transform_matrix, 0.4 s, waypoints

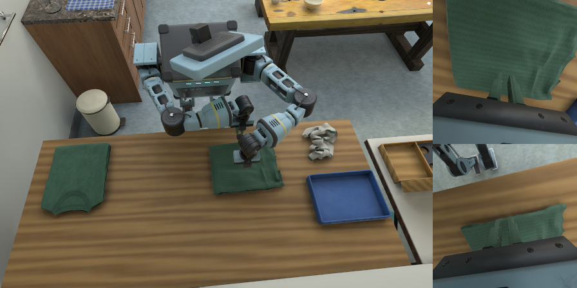R 333 168 98, 0 0 -100, -1 100 0, 14. L 524 162 98, -1 0 -100, 0 100 0, 14. Base. Camera 997 -23 1172, -49 5 -87, 10 100 1
right matrix: -1.000 -0.007 -0.003 0.333 -0.007 1.000 -0.001 0.168 0.003 -0.001 -1.000 0.098; gripper: 0.014
left matrix: -1.000 0.003 -0.008 0.524 0.003 1.000 0.002 0.162 0.008 0.002 -1.000 0.098; gripper: 0.014
base: 0.000 0.000 0.000

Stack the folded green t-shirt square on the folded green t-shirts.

right matrix: -1.000 -0.007 -0.003 0.333 -0.007 1.000 -0.002 0.169 0.003 -0.002 -1.000 0.098
left matrix: -1.000 0.003 -0.009 0.524 0.003 1.000 0.001 0.162 0.009 0.001 -1.000 0.097
base: -0.005 -0.017 0.000
